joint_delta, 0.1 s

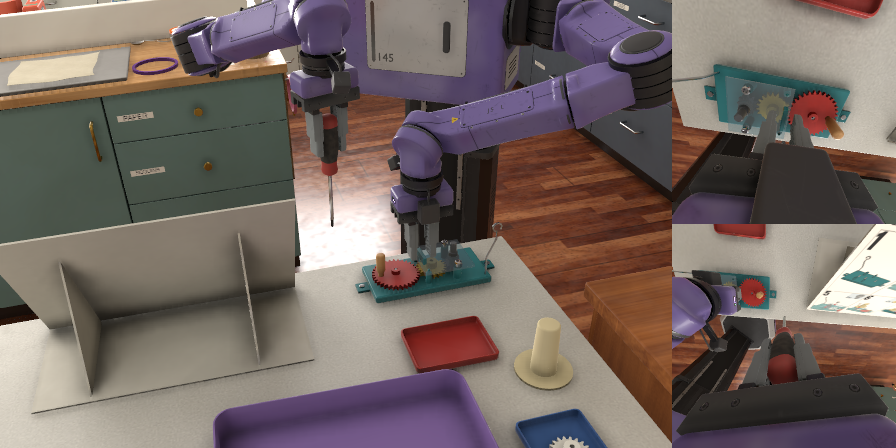R joints 85 22 110 99 -38 -140 -104, 458 -29 269, 0 -1 -100, 80 -60 1, 30. L joints 92 40 68 118 -74 -85 142, 398 108 62, 0 1 -100, 61 -79 0, 23. Torso joints 771. Base. Camera 1338 429 730, -76 -39 -52, -43 90 -6

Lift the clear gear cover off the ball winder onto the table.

R500500500500501500500490 L490497495494485510498500 B500500500
